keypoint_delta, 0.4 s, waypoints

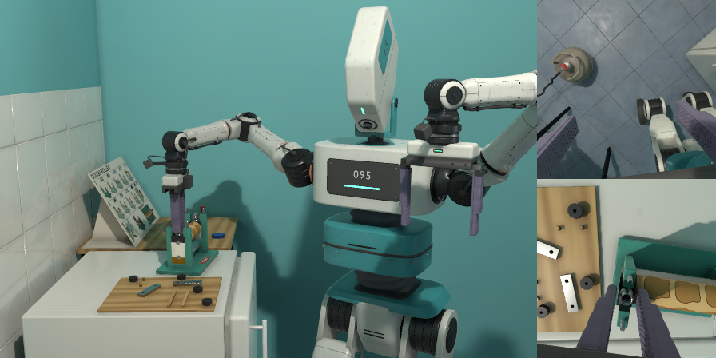R -276 461 1702, 0 100 0, 18 0 98, 26. L 341 309 1144, 0 100 0, -83 0 55, 128. Base. Camera 607, 0 18 98, 100 1 0

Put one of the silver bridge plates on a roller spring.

R490460470512500487488500513 L500501501 B499500500
